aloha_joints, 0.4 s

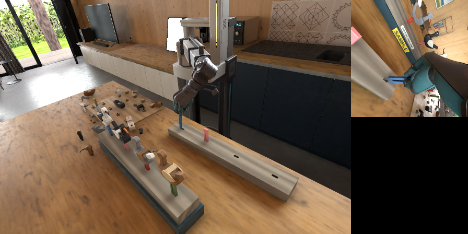R joints -45 94 149 -43 -86 44, 594 365 1061, -4 -42 -91, 99 -12 1, 3, tips 15 38 122, 24 54 121, 6 56 122, -8 30 70, -17 31 63. Torso joints 709. Base. Camera 1155 899 1541, -59 -60 -54, -66 74 -11
[-0.790, 1.634, 0.149, -0.753, -1.507, 0.760, 0.03, 0.015, 0.038, 0.122, 0.024, 0.054, 0.121, 0.006, 0.056, 0.122, -0.008, 0.030, 0.070, -0.017, 0.031, 0.063, 0.709, 0.000, 0.000, 0.000]

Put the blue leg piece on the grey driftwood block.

[-0.773, 1.647, 0.166, -0.689, -1.588, 0.815, 0.00, 0.015, 0.041, 0.121, 0.023, 0.053, 0.121, 0.006, 0.054, 0.122, -0.008, 0.030, 0.069, -0.016, 0.031, 0.064, 0.709, 0.000, 0.000, 0.000]
